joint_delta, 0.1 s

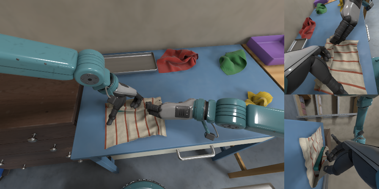R joints 45 63 -67 135 36 -16 -29, 418 -83 846, 67 36 -65, -18 93 32, 34, tips 15 22 125, 21 71 125, 4 71 125. L joints 111 25 -116 112 85 -46 44, 413 26 826, -35 10 -93, -62 72 31, 96, tips 17 31 114, 23 -81 105, 4 -84 111. Torso joints 217. Base. Head -6 54. Camera 179 -7 1260, 58 -6 -81, -10 -99 0

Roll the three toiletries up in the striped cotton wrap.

R516522508515569475483501t500500500i500500500m500500500 L499500499499500501499500t500500500i500500500m500500500 B500500500
